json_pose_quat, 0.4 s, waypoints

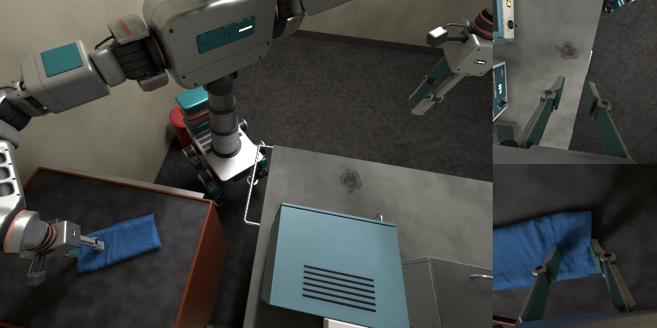R 390 -683 989, 0 0 -100, -26 -97 0, 50. L 644 258 1312, 0 0 -100, -69 72 0, 36. Camera 737 -351 1723, -39 29 -87, 56 83 2
{"right": {"position": [0.390, -0.683, 0.989], "rotation": [0.000, -0.992, 0.129, 0.001], "gripper": 0.050}, "left": {"position": [0.644, 0.258, 1.312], "rotation": [0.000, 0.373, -0.928, 0.002], "gripper": 0.036}}

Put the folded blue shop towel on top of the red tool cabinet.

{"right": {"position": [0.392, -0.667, 1.045], "rotation": [0.000, -0.992, 0.130, 0.001]}}
